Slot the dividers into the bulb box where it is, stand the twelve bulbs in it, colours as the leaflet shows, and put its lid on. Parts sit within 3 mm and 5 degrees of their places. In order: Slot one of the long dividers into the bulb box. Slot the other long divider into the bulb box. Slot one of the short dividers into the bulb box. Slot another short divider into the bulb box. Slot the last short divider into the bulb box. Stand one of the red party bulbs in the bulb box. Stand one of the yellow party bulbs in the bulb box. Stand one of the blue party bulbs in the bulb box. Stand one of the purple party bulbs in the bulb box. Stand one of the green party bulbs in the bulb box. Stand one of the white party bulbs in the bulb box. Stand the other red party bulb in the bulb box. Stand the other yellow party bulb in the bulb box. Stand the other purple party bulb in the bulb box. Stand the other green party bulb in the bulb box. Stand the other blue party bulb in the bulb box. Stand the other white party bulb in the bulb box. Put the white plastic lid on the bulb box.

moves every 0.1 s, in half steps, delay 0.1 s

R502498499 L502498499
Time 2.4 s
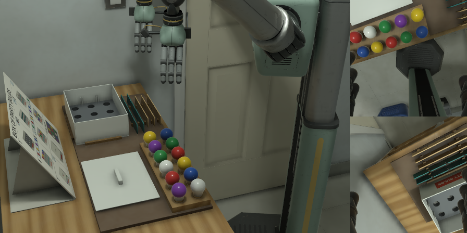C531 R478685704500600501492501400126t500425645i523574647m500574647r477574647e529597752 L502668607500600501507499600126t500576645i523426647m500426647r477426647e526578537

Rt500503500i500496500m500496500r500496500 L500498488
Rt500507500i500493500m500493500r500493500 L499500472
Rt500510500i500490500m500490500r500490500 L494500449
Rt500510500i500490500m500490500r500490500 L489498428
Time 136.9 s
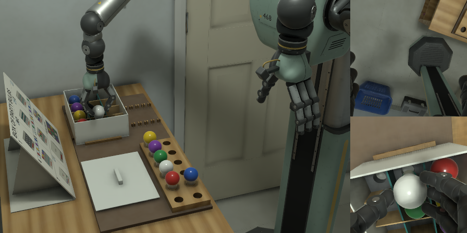C531 R438723638501600501402501483039t500473645i523522646m500530647r477523645e481612686 L564642496500600500445500584126t500576645i523426647m500426647r477426647e636562479

hold
hold
hold
Rt500506499m500490498r500500501
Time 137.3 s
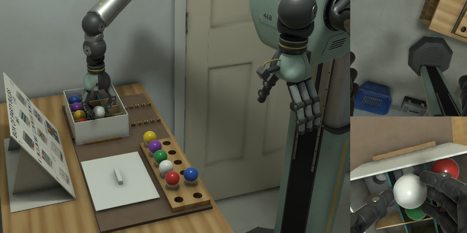C531 R439723638500600500401500483039t500473645i523522646m500530647r477523645e481613686 L565642496500600500445500584126t500576645i523426647m500426647r477426647e636562479

hold
R503496498
hold
hold
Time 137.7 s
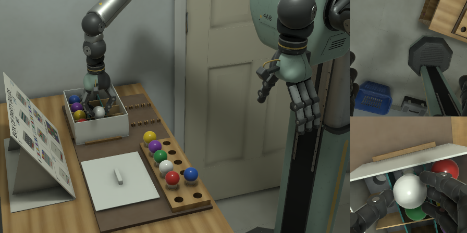C531 R439723637500600500401500483039t500473645i523522646m500530647r477523646e481613686 L564642496500600500445500584126t500576645i523426647m500426647r477426647e636562479

hold
R504512502502500499500
R505526504
R505528504
R502524503500500500500
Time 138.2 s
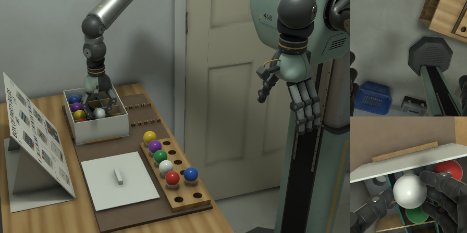C531 R439726638501600501401501483039t500473645i523522646m500530647r477523646e481615685 L564642496500600500445500584126t500576645i523426647m500426647r477426647e636562479

R504518502
R503512501
hold
R503500501
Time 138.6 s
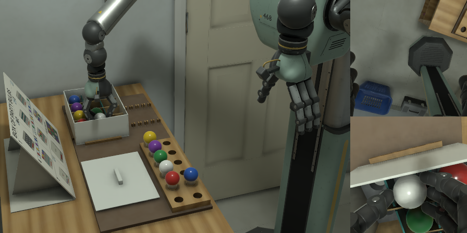C531 R439730638501600501401501483039t500473645i523522646m500530647r477523646e480616684 L564642496500600500445500584126t500576645i523426647m500426647r477426647e636562479

hold
hold
Rt500505499m500493498
Rt500502500m500498500
Rt500499500i500501500m500501500
